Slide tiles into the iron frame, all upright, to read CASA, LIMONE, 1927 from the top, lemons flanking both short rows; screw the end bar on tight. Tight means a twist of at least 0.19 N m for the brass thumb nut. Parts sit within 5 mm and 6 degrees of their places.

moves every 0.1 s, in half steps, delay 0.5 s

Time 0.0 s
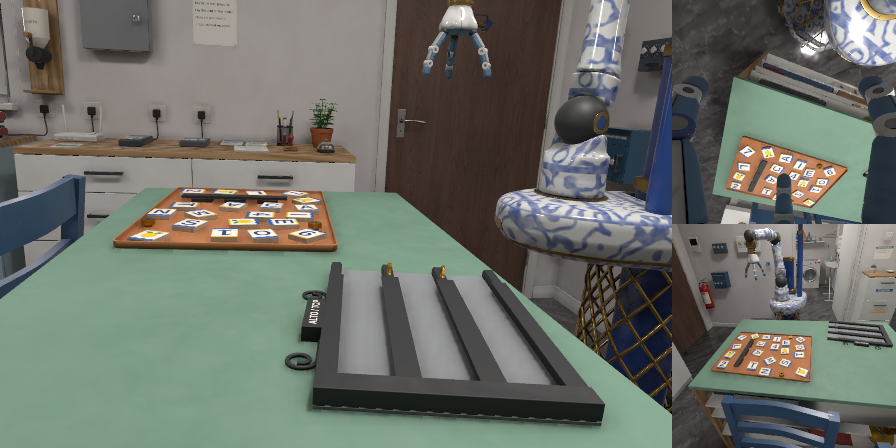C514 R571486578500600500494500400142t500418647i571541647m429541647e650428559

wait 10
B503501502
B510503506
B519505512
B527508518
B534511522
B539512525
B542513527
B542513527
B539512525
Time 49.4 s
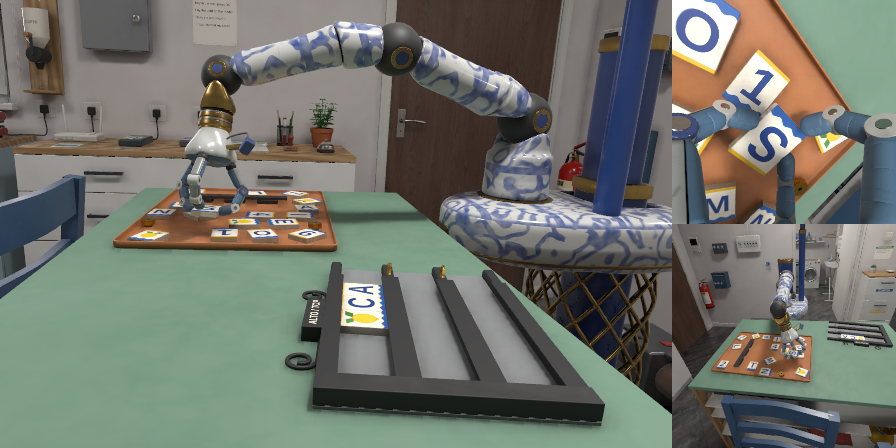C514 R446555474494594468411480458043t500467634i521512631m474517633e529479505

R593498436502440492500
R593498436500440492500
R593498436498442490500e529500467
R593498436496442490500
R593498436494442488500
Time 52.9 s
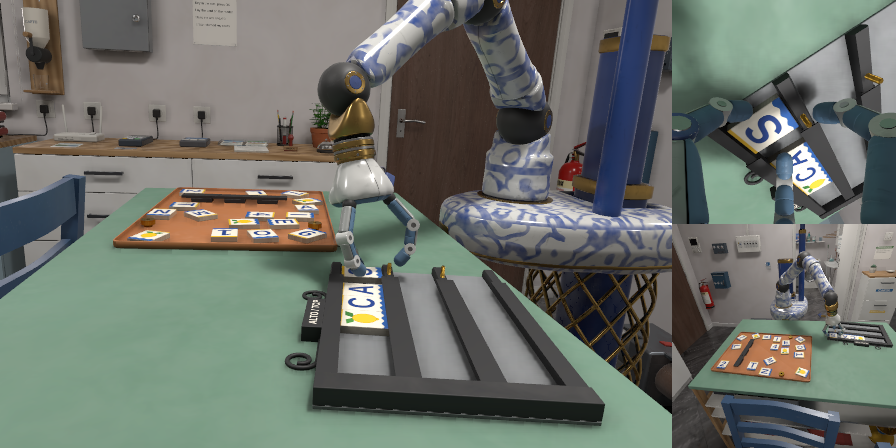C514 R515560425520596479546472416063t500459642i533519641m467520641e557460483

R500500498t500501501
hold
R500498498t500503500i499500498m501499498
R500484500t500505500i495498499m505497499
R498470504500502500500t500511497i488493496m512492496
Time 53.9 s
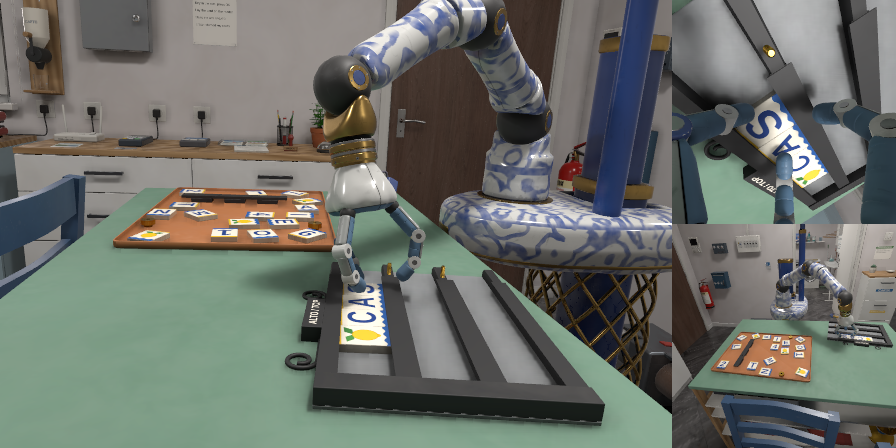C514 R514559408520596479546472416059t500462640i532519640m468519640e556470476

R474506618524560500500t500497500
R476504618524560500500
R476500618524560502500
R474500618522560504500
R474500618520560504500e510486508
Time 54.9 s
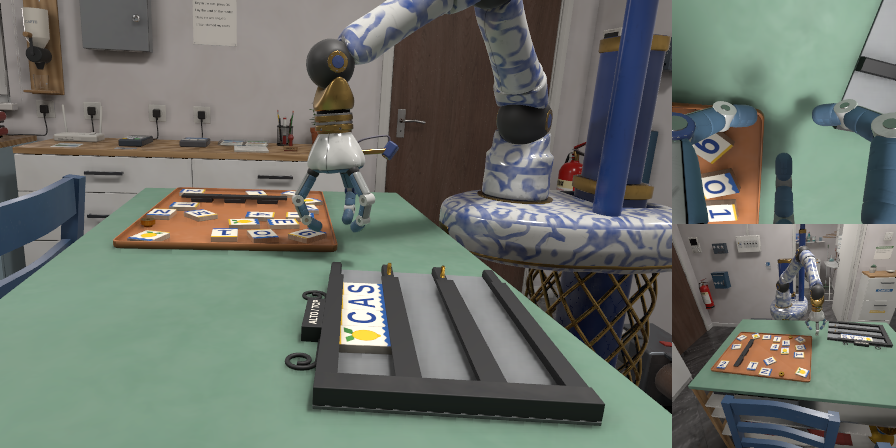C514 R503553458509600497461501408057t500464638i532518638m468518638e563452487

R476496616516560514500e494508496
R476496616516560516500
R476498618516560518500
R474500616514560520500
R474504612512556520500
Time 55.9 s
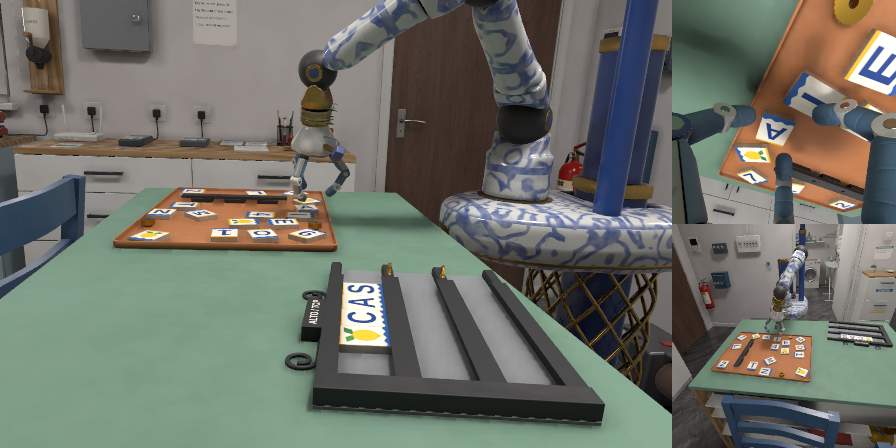C514 R488553523496598522400496500058t500463638i532518638m468518638e559452491

R500500498500500500500
hold
R500502500
R500514498
R498528498500502500500
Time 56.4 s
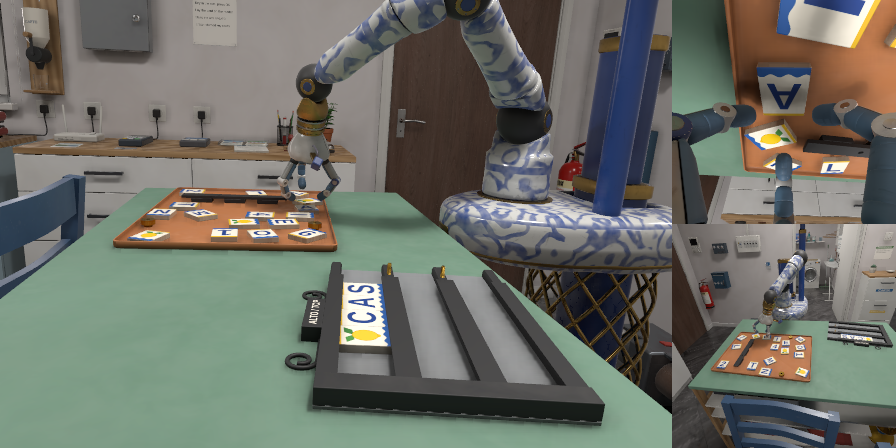C514 R485557538493596528404485525058t500463638i532518638m468518638e554457490

R498530500
R500524500t500502499i497498497m503499497
R502514500t500505495i495497495m505498495
R500508500m504498495
R498508502i501500500m504498497
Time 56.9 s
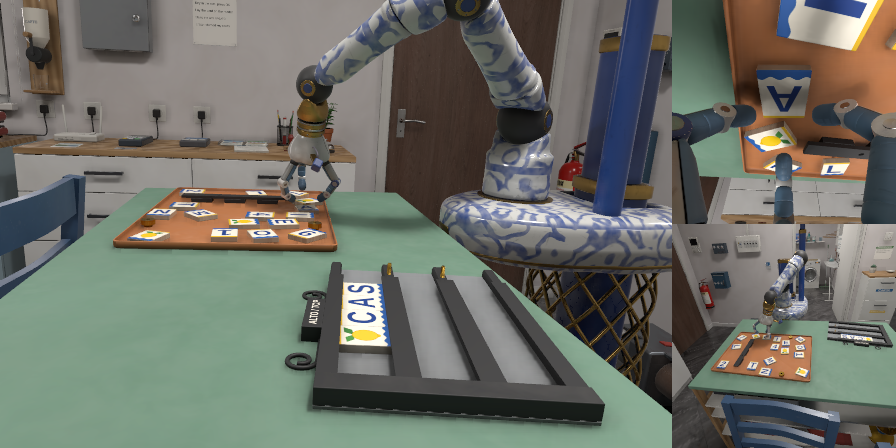C514 R485558538493596528404485525058t500463638i532518638m468518638e553457490

R500506502t500499503i499499500m500499500
Rt500500503i496497499m503498500
R500504502i494495498
R502500502t500500501i493495496m504498498
R504490498502498502500t500502498i493494495m504498497
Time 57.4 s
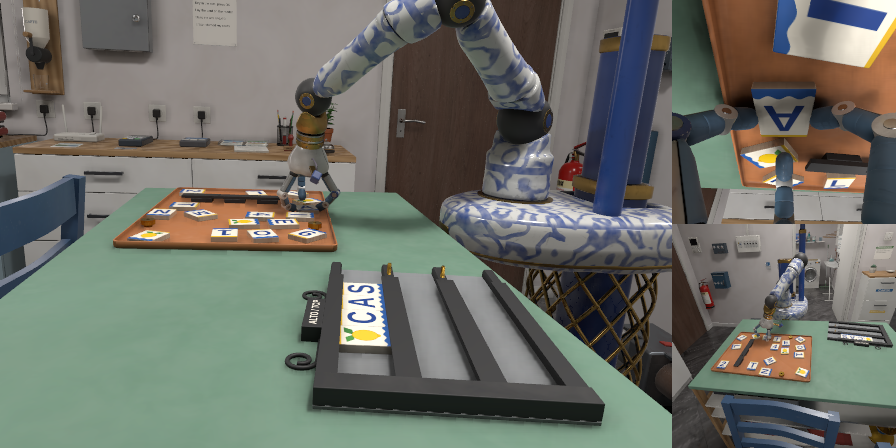C514 R485564538493596528405486526050t500467634i529517634m472517634e550460489

R506468478500492502500t500504497
R509450452498482502500t500505496i496495497
R515460424498472500500
R520482404496468498500
R520494392496464496500t500504499i497494498e548484479
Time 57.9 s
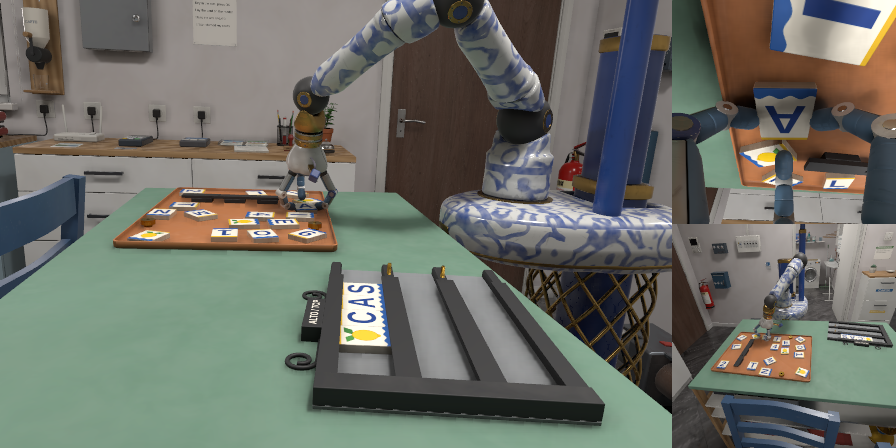C514 R484563538495596528404487526047t500468636i528518635m475515633e550460490

R522498394496462496500e544490477
R522500394496464498500
R522500392496464500500
R520500392498462500500
R522500394498462500500
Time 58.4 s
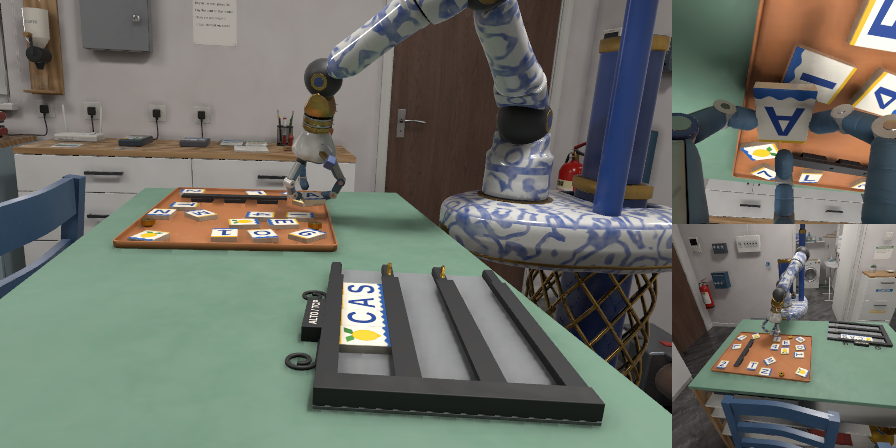C514 R488555522489596524401487507044t500467634i526517633m478513631e562452488

R522500392498462500500
R522500392498462500500t500505498i498494498
R522500392498464500500e524510478
R520498392498464502500
R522500392500462504500
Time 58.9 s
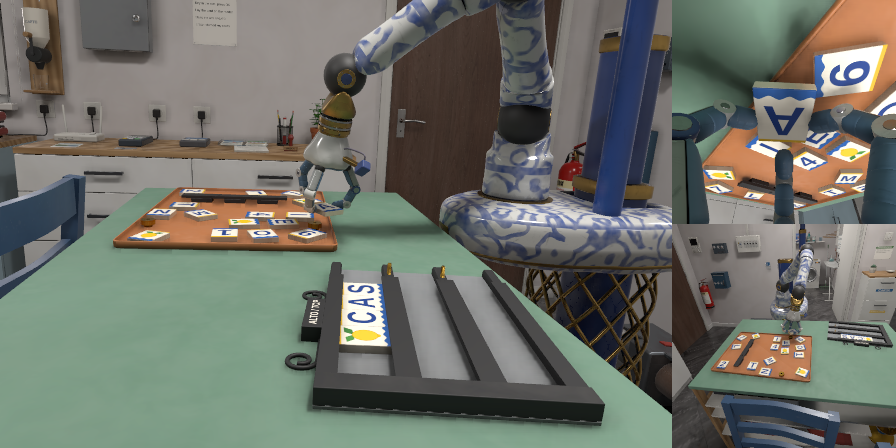C514 R494555492483597518405488472044t500467635i526517633m478513631e573450482

R522500394500462504500
R520498394500462504500
R520500398500464504500
R518506416500472504500
R513510440500480504500e508522478
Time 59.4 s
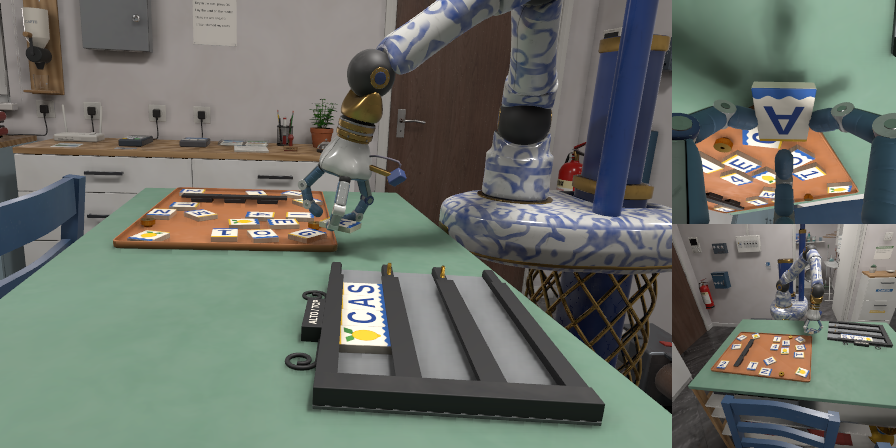C514 R500555461477597510421487441044t500467634i528516633m478513631e580452477

R505506468498488502500
hold
hold
hold
R502516498500500496500
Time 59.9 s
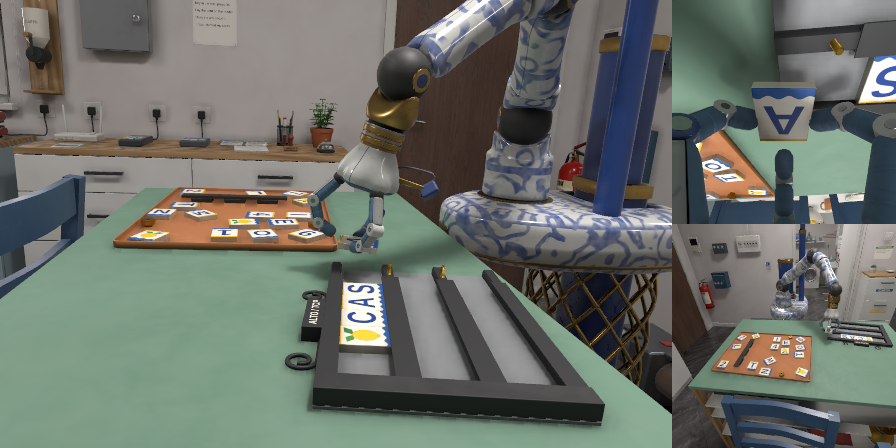C514 R506555434472596503445486418044t500467634i528516633m478513631e584457471

R504532496500500492500
R502534498
R500526502
R500516502
R500510500t500503498i497496499
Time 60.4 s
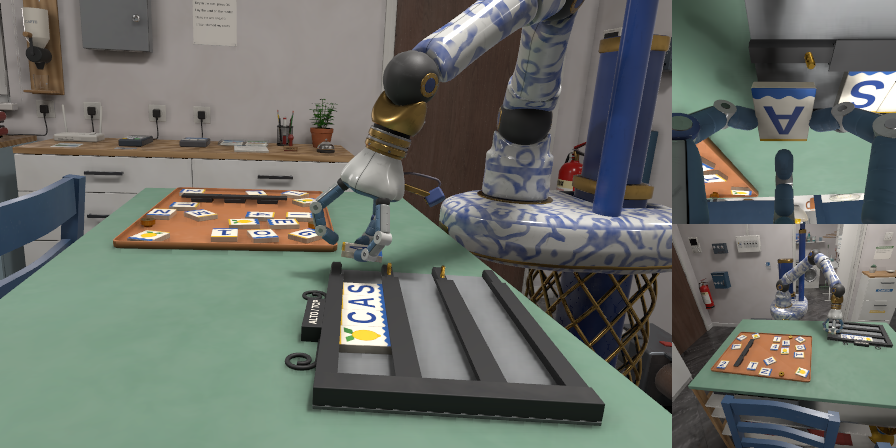C514 R506556429471596501449485415044t500467634i528516633m478513631e584458470

Rt500501500i499499500
R502498500498500498500t500499501i500500501
R504492500494500498500t500498502i501501502m499501500
R504490500492500498500i502501503m498501500
R504486502486500498500t500498503i503501503m497502500
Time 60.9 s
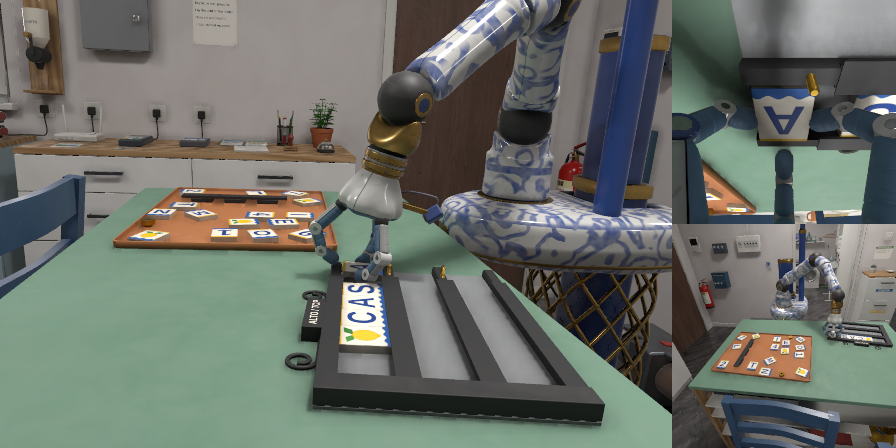C514 R507564429474597501449487415044t500467634i528516633m478513631e581462468

R502486502480500498500t500496505i505502506m493504506
R502488504478500496500t500495506m491505510
R502490500478500496500t500498502i502501503m492504509
R500494482486500498500t500499501m495503505
R499498458t500501499
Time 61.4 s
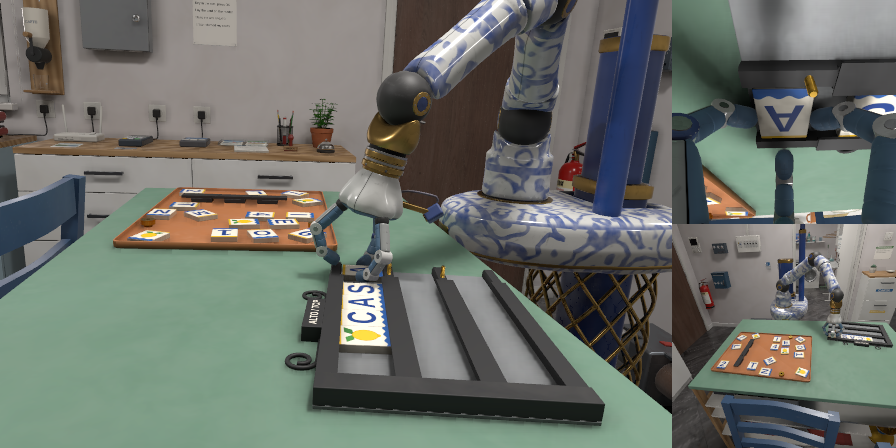C514 R507563429475597498449485416047t500465636i529518635m478513631e581460470

R497500434
R497500424t500502498
R499498430t500502498e505542462
R499500444t500501499
R501500468
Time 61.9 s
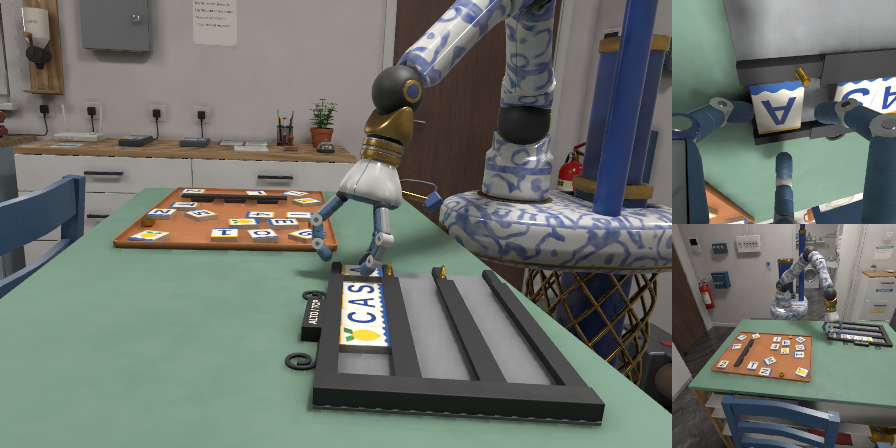C514 R508560428478596481448472419061t500461641i534520641m468519640e577453477

hold
R500500498
hold
R500498498t500503499i498499498m501499498
R500486500t500505500i495497499m504497499
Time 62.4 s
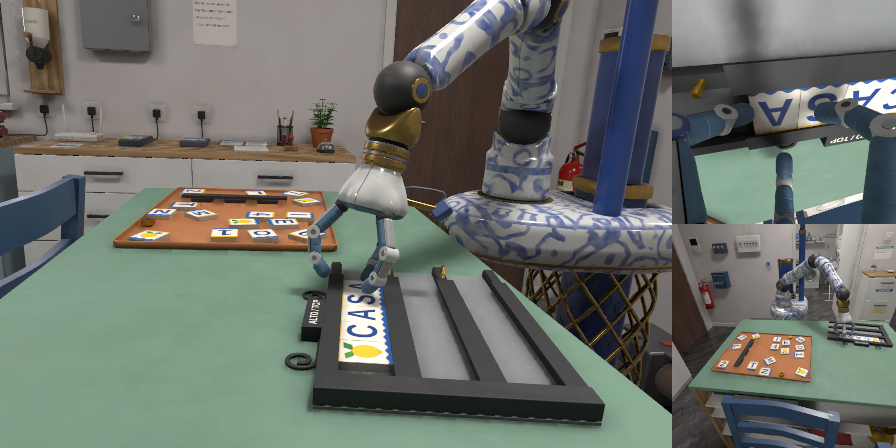C514 R508560411478596481448473419061t500462639i534520641m467519641e577464468

R496472502t500510497i488493496m511493496
R486460520500498500500t500515496i483490494m517490494
R473460544502496502500t500511495m514492494
R457476571504494502500t500493501i508505501m492505501
R444494589506492502500
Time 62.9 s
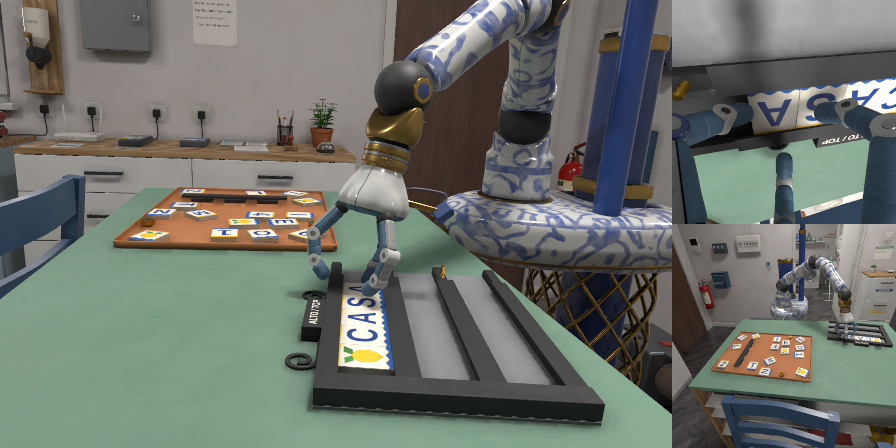C514 R508560408478596481448472419062t500461640i534520641m467519641e577464468

R440500595508492504500
R440500595508492504500t500497500
R440500597508492504500e467488531
R440500597506492504500e469492529
R440502597506492502500
